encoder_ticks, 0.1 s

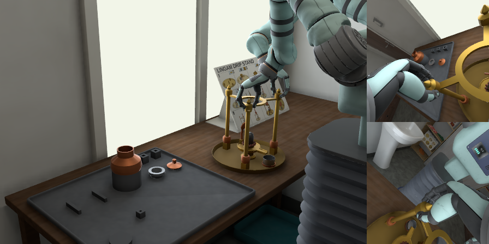R joints 115 31 -128 85 -47 90 11, 393 -94 248, 0 0 -100, -100 2 0, 21, tips 13 22 105, 20 56 105, 5 56 105. L joints 138 15 -135 117 115 -61 173, 394 89 247, 0 0 -100, -64 -77 0, 22, tips 13 -22 104, 20 -56 105, 5 -56 105. Torso joints 328. Base. Camera -377 1195 698, 65 -67 -36, -72 -70 0
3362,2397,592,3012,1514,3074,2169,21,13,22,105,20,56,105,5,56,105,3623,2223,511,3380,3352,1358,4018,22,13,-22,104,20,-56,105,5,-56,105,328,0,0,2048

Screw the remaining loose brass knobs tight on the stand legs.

3363,2398,592,3014,1515,3072,2171,5,13,34,102,19,51,104,5,50,103,3624,2222,512,3381,3352,1357,4017,6,13,-27,103,20,-54,105,5,-55,105,328,0,0,2048
